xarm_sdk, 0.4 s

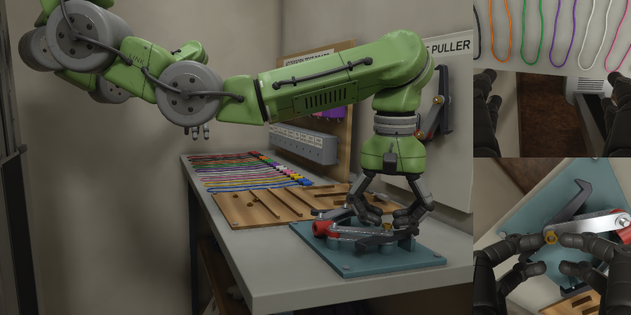R 555 -375 44, 4 5 -100, -75 66 0, 15, tips 18 -15 131, 18 15 131, -18 15 131, -18 -15 131. L 393 355 119, 0 0 -100, 0 -100 0, 126, tips 18 74 147, 18 -74 147, -18 -74 147, -18 74 147. Base. Camera 153 -828 259, 30 94 -18, 95 -31 -1
right.set_servo_cartesian([555.4, -374.6, 44.5, 179.8, 3.9, -131.7])
right.set_gripper_position(98)
right.move_thumb(18.5, -15.3, 130.6)
right.move_index(18.4, 15.3, 130.7)
right.move_middle(-18.4, 15.0, 130.6)
right.move_ring(-18.4, -14.9, 130.8)
left.set_servo_cartesian([393.2, 354.8, 119.0, -179.9, 0.1, 0.0])
left.set_gripper_position(850)
left.move_thumb(18.4, 74.0, 146.6)
left.move_index(18.4, -74.1, 146.5)
left.move_middle(-18.4, -74.1, 146.5)
left.move_ring(-18.4, 74.1, 146.5)
base.move(0.0, 0.0, 0.0)

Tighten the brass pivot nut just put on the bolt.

right.set_servo_cartesian([539.6, -370.8, 45.0, 179.8, 4.0, -75.8])
right.set_gripper_position(97)
right.move_thumb(18.4, -15.7, 130.0)
right.move_index(18.4, 15.1, 131.0)
right.move_middle(-18.4, 15.3, 130.7)
right.move_ring(-18.4, -15.1, 130.9)
left.set_servo_cartesian([393.3, 354.8, 118.9, -180.0, 0.1, 0.0])
